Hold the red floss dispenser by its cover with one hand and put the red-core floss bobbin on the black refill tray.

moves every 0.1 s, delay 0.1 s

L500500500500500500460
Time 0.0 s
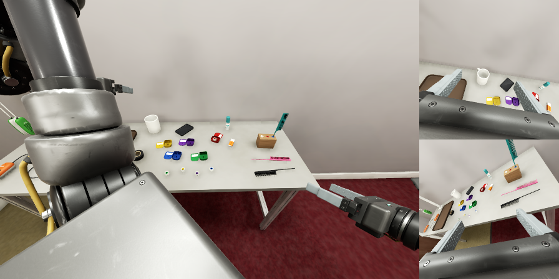C543 R577590299460545580588541522110e640583200 L411555379502548588600501497110e444473323

L505501502e503498498
L514503504499501500500e507496495
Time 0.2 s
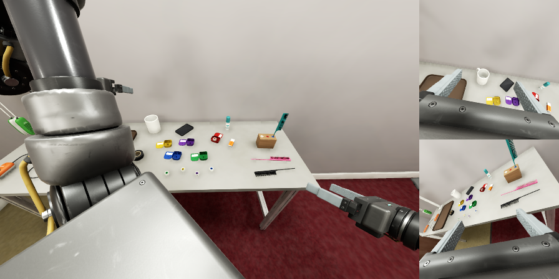C543 R577590299460545580588541522110e640583200 L411555379502548588600501497110e444473323

L527507508498502500500e518497499
L540510512497504501500
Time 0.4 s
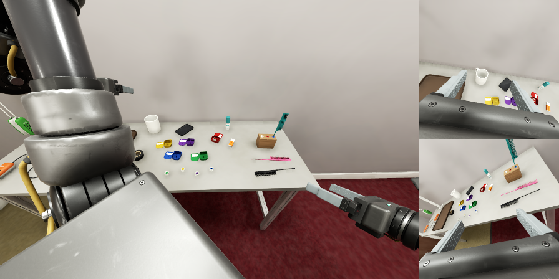C543 R577590299460545580589541522110e640583200 L414556380503549587600501496084e445473322

L550514516497504501500e541505512
L556517519496505501500e546507512
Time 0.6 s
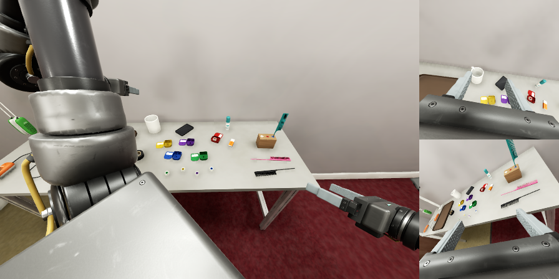C543 R577589299460545580589541522110e640583200 L422558383505551586600502493070e450473324

L557518519496505500500e553512514
L556518518496505501500e562519518
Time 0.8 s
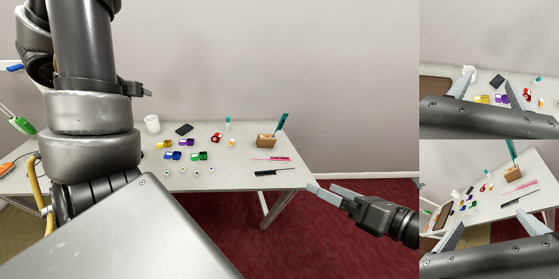C543 R577590299460545580588541522110e640583200 L433561387507553585600502490070e459474326

L556520518496505501500e566526517
L557521519496505501500e568530513
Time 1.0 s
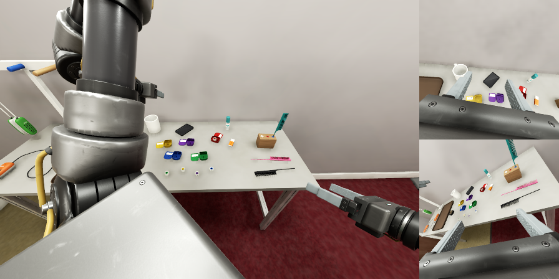C543 R577589299460545580589541522110e640583200 L444565390509555583599502487070e471477330

L556524519496505500500e567535509
L555525519497505500500
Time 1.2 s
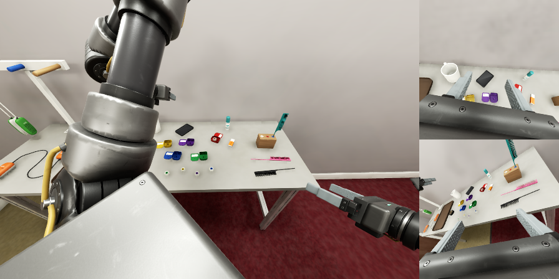C543 R577590299460545580589541521110e640584200 L455569394512558581599502484070e484483332

L554527519496505500500
L553528519496505501500
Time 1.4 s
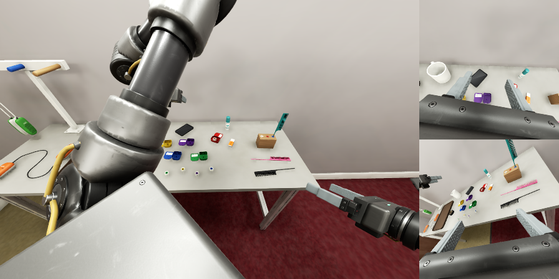C543 R577590299460545580589541521110e640583200 L465574398514559579598502481070e497490334

L552530519496505501500
L550533518497505501500
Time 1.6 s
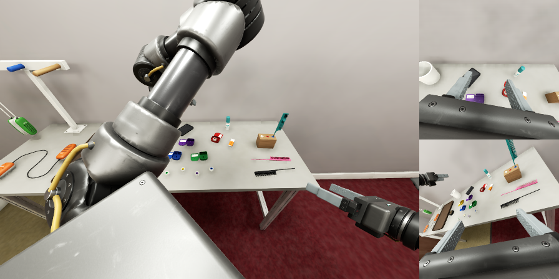C543 R577590299460545580589541521110e640583200 L476580402517562577597502477070e509499333

L548535518497505501500e538544492
L546538518497505501500e532542492
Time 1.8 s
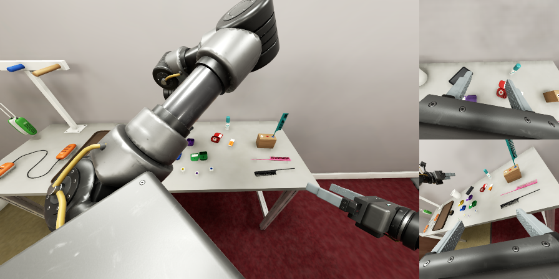C543 R577590299460545580589541521110e640583200 L485587405519564575597502474070e519509332

L543540519496505501500
L541544518496505501500
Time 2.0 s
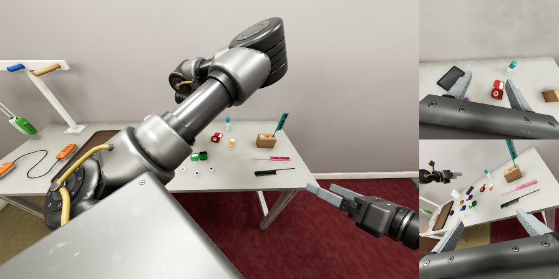C543 R577589299460545580589541522110e640583200 L494594409521566572596502471070e525517330

L537547518496505500500
L532550517497505500500
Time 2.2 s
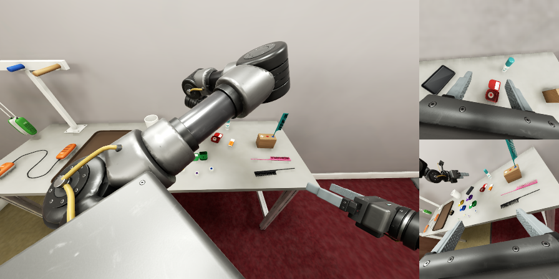C543 R577589299460545580589541522110e640583200 L502603412523568569594501467070e529525330

L526550515497504501500
L520548513497504501500
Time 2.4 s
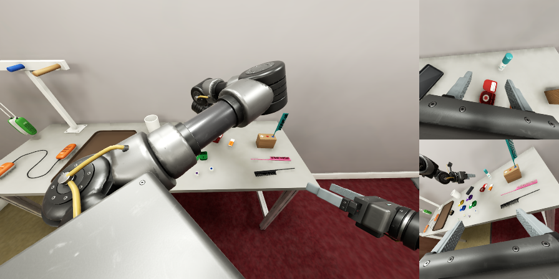C543 R577589299460545580589541522110e640583200 L510615416525570566593501464070e533538331

L514543511498503501500e498528510
L509537509498503500500e495524511
